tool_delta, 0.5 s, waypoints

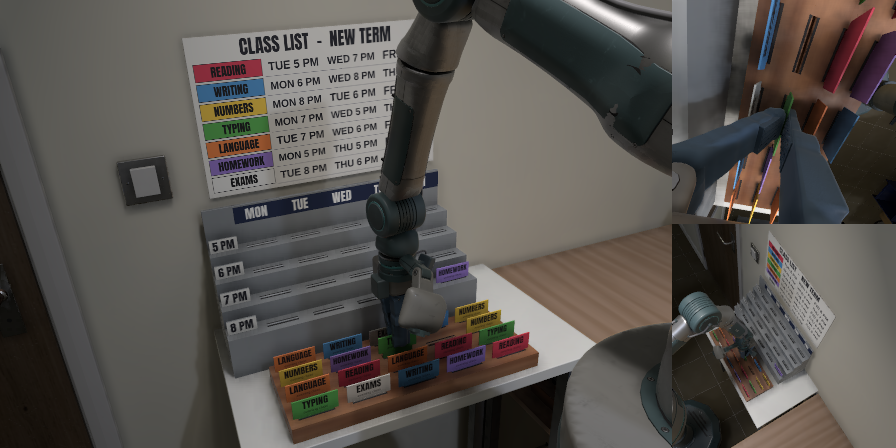R 79 556 771, 1 100 -1, 34 -1 -94, 1. Camera 591, -3 39 92, 100 7 0

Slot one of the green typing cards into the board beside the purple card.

R537457430502500500499
